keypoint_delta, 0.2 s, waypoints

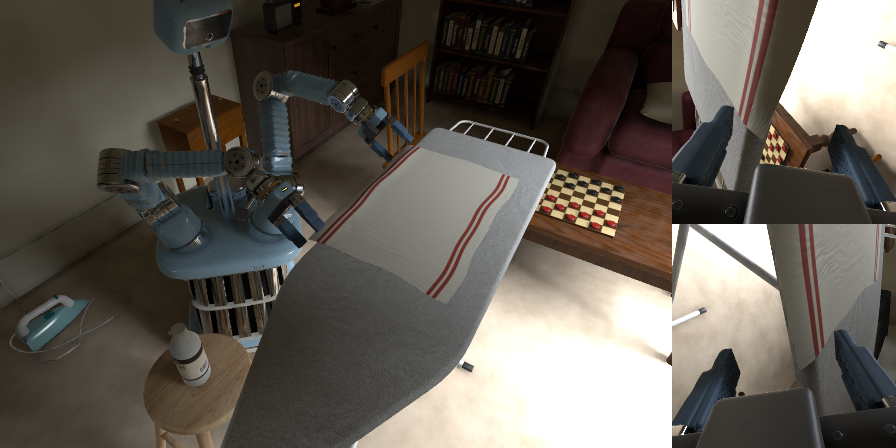R -65 649 716, 68 57 -46, 48 -82 -32, 86. L 185 651 1100, 74 57 -35, -52 82 24, 86. Camera 1521, 0 65 76, 100 0 0

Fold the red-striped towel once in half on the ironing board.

R500504501524460482482522510 L499504500529461487483523508
